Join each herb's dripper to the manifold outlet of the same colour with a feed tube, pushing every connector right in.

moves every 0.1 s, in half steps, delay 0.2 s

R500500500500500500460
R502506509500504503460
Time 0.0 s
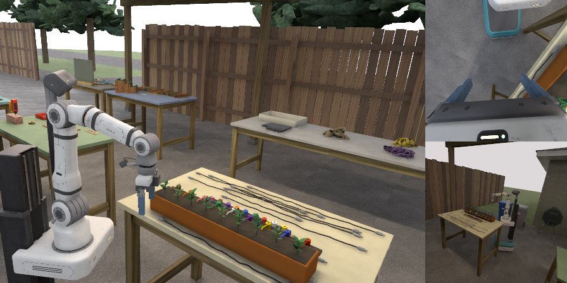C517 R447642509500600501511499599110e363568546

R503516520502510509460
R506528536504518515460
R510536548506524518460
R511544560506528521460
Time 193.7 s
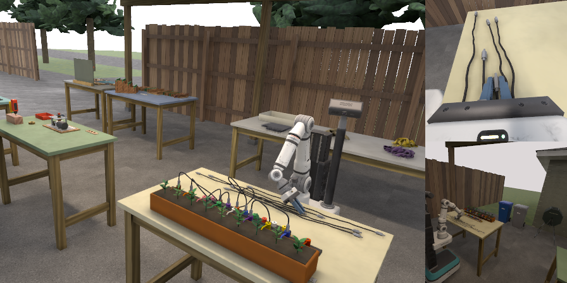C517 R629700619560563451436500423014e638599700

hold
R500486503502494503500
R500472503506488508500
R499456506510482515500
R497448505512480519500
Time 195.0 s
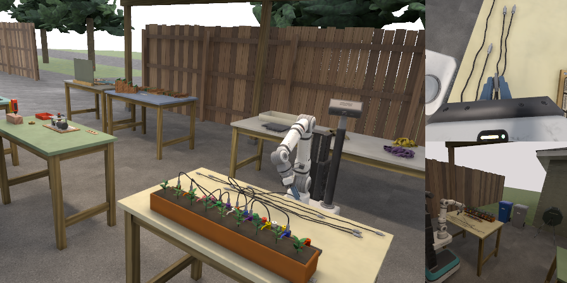C517 R618678618547587485469500405014e641598700

R438458480505472529500
R438458480505472529500
R437458478502470529500
R435458480501472527500
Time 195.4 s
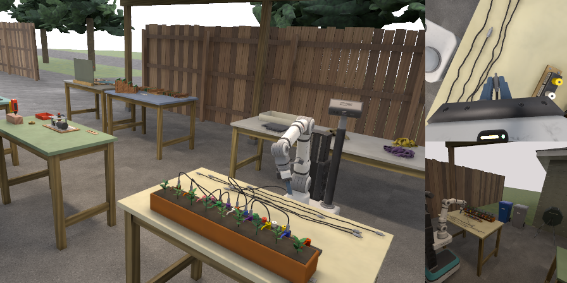C517 R605670614531595496488500401014e638600694

R436458477499472528500
R436458477498472530500
R435462475497472528500
R433464476495472529500
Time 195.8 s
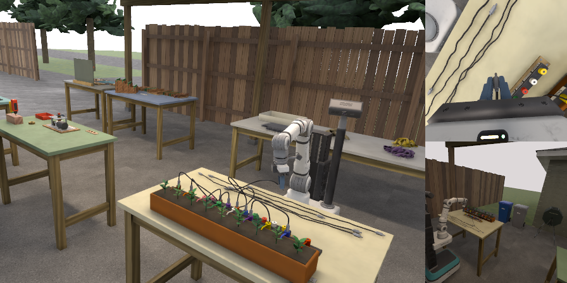C517 R592661610512599501508500400014e635602689

R432466475494472528500
R433470474492470529500
R435482472491472527500
R443496473489472529500
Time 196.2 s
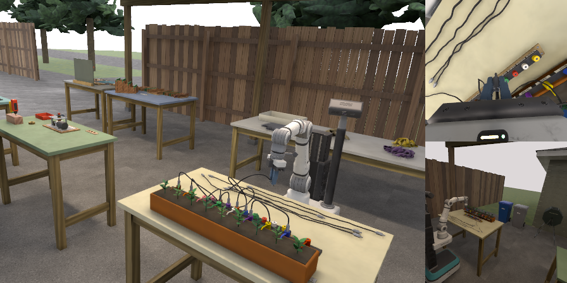C517 R581655605496600499525500403014e633603685

R452514474488472527500
R461528477487470526500
R470544478486472524500
R478556479484472525500
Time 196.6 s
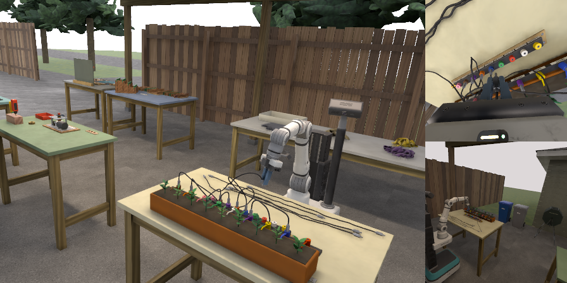C517 R568655599476596488546500411014e632603684

R485564481483472524500
R488568481482472522500
R489566483482472519500
R491560482482474519500
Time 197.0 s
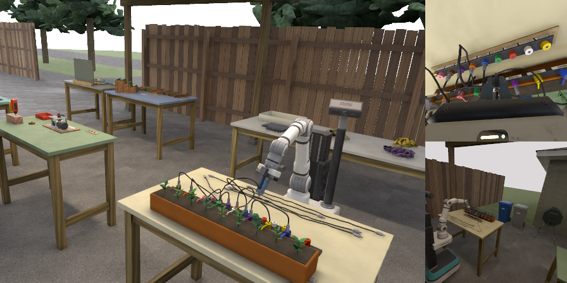C517 R564666595465589472563500422014e634602689

R492550483484478515500
R494542487487482513500
R495534491489486509500
R497526492492490506500
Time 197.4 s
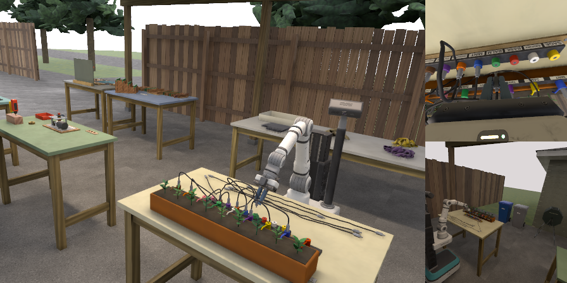C517 R562678592461581456575500434014e635601691

R498512497495494504500
R499504498
hold
hold
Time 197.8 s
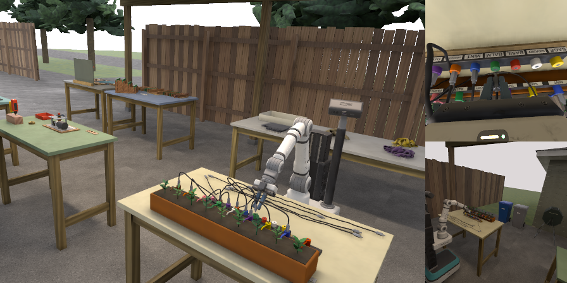C517 R561682591461577450579500439014e634601690

R500506500
R500510500
R500514500
R501514502
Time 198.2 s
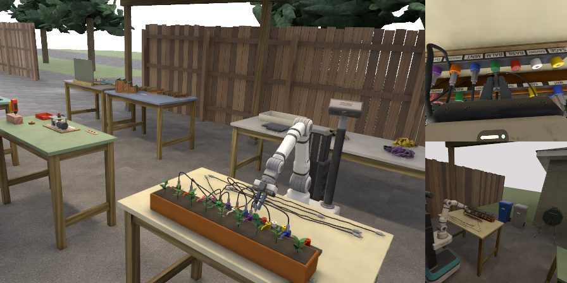C517 R561683591461577449579500439014e634601690

R501514502
R500516500
R500522500502500499500
R500528500
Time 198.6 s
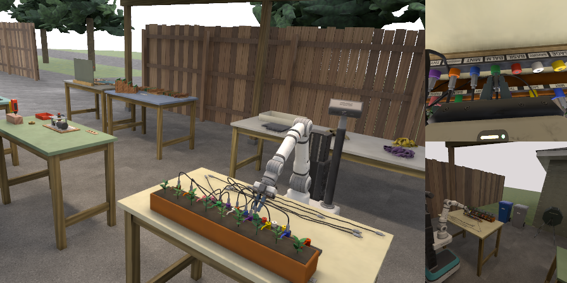C517 R561685591460576449579500439014e634602690

R500524500505500496500
R500526500
hold
hold
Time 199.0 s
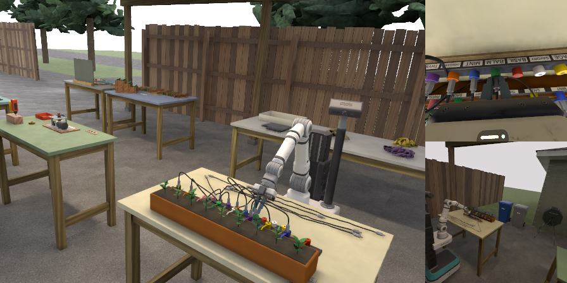C517 R561688591461577450579500439014e633602688

R500512500
R501504502503500498500
R501500502502500499500
R501496502
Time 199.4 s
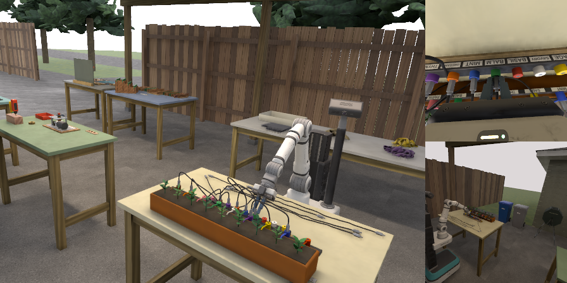C517 R561688591461577450579500439014e633602688

hold
hold
R501496502498500501511
hold
hold
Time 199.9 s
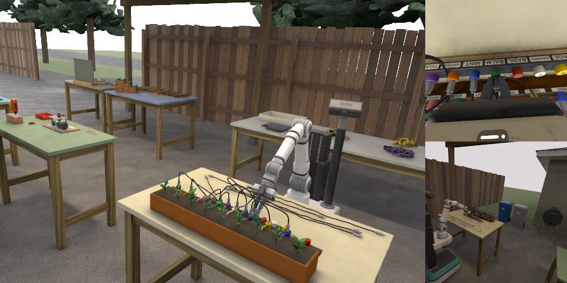C517 R561688591461577450579500439014e633602688

hold
hold
hold
R506480508505498496500
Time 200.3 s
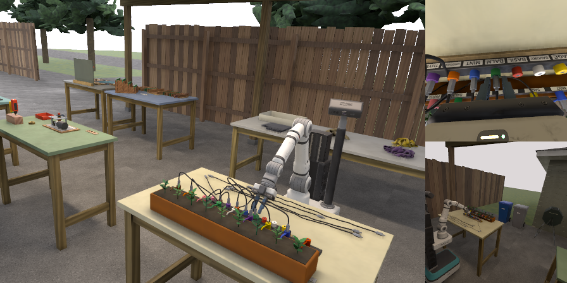C517 R561688591461577449579500439025e633602689

R512460516511494491500
R521434524516488488500
R526422530520484487500
R528408536523482484500
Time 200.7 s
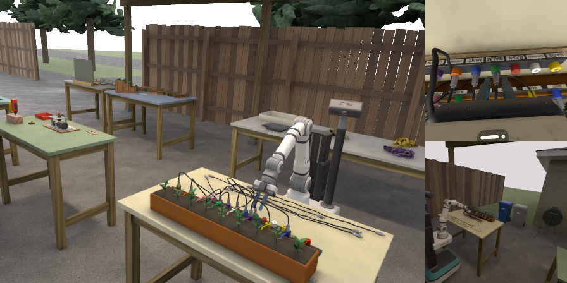C517 R563682593465580452581500441025e634601691

R528404542526480485500
R515414552529480485500
R498430565532478485500
R479452580532478485500
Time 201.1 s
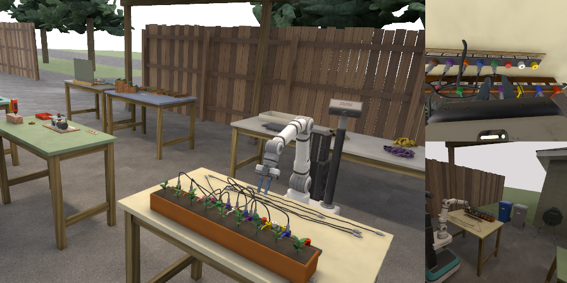C517 R568664600479590462588500452025e637600695

R464468590532480485500
R450486598531480488500
R440498601533480490500
R434506603532480492500
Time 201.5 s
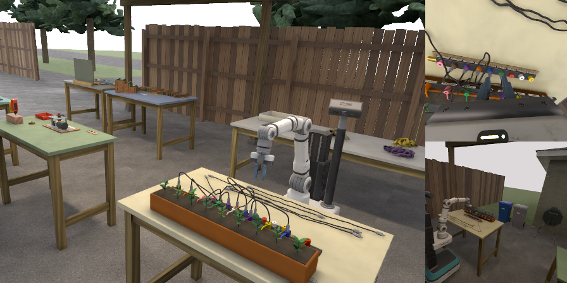C517 R564655616493598479594500466025e633600695

R434506603532480492500
R435508605531480494500
R432512604532480495500
R432516604533480497500
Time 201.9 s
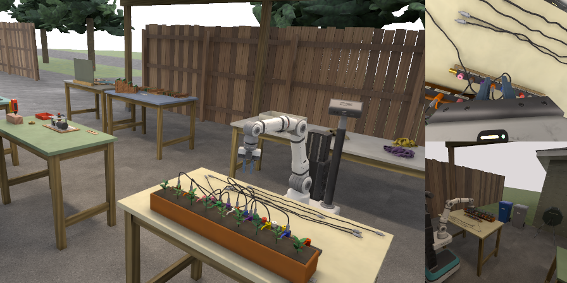C517 R551655636501600500598499480025e626602694

R434522603534480498500
R434528600534480498500
R434534600533480500500
R433538599534480501500
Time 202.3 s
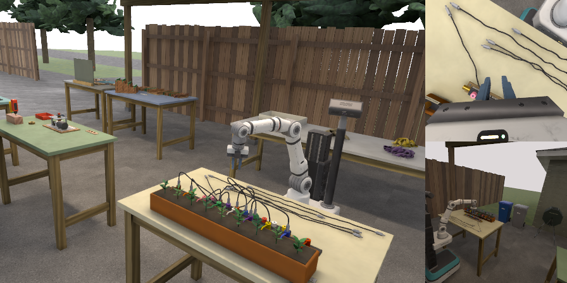C517 R539658657502598521600499494025e618605693

R433540599532480502500
R433540596534480504500
R433542596532480505500
R433542596533480507500
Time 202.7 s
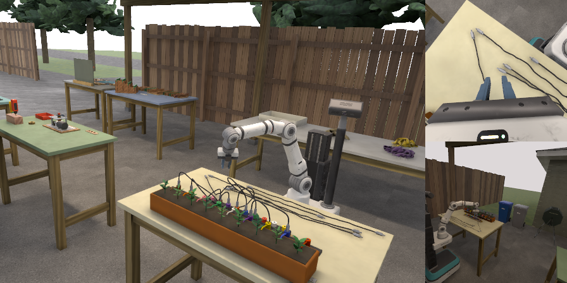C517 R526665676498591541600499507025e611608693

R435544595533480507500
R440550588532480508500
R447554578529480508500
R461560561526480507500
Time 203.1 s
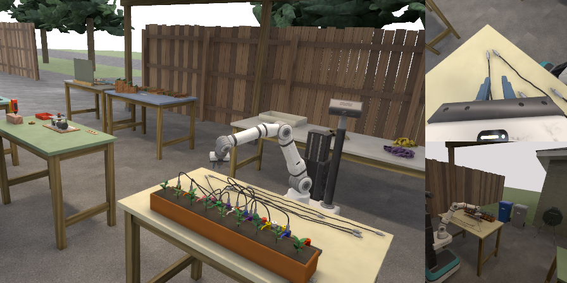C517 R513674695488580559598499521025e606610695

R472562545522484508500
R484556531518486506500
R487544523514490504500
R493526511508494504500
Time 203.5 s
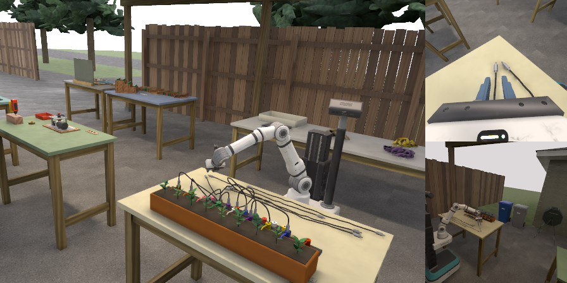C517 R506685706477568569595500532025e602612696

R498510504
hold
hold
hold
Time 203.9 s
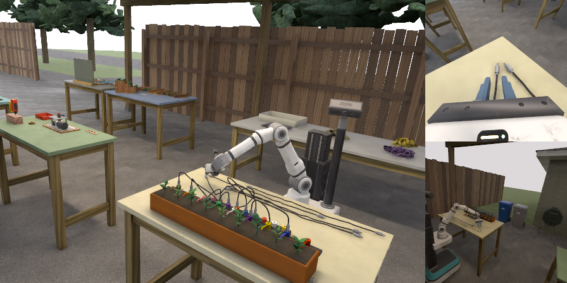C517 R505690709473564572594500535025e600613695

R495508517500504500500
R489518534503508500500
R482528552503512500500
R482530558503514500500
R485530552501512502500
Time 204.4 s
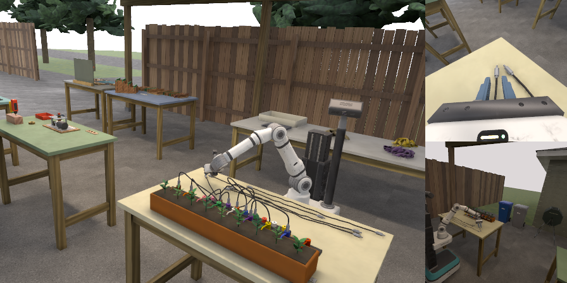C517 R504692713476563573595500532025e599614696

R488532540503508500500
R493530521501504502500
R499526508
R501514502
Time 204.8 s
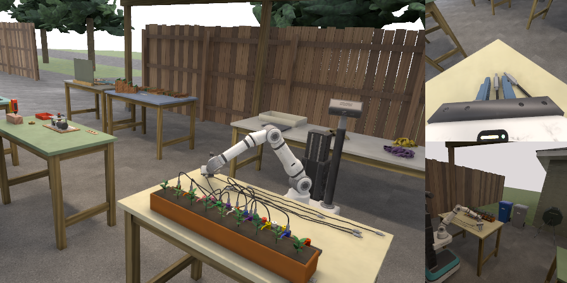C517 R501698722481562576597500525025e592617698

hold
hold
R500502500500500500475
hold
hold
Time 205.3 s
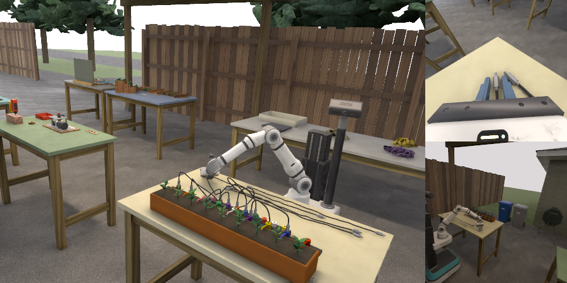C517 R501701723481562576597500524025e591618698

hold
hold
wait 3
R500482497493504498500
R502460496486508496500
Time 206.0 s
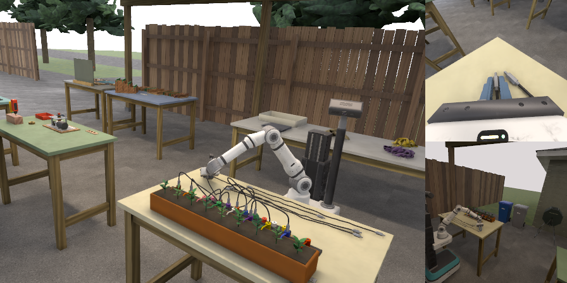C517 R501701723481562576597500524014e591618698

R504434492481512495500
R508424481476516496500
R514424453471518495500
R519432427469520496500
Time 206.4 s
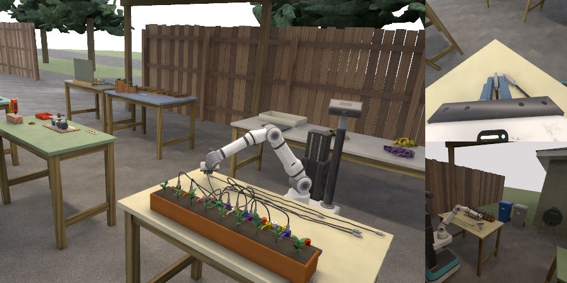C517 R501692721487570571598500519014e593617700

R521440404468520498500
R521448397468520498500
R522448396466518499500
R522450396467518500500
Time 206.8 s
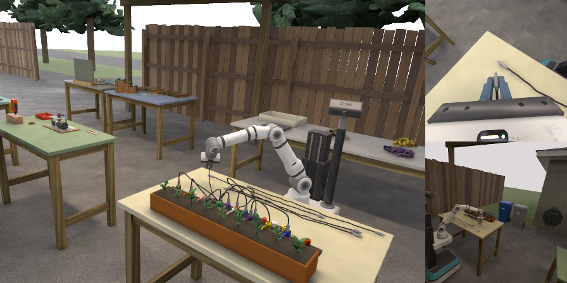C517 R505679706497583555600500505014e595615699

R523450393467520500500
R521452391467520500500
R520452393467520503500
R520452393468520505500
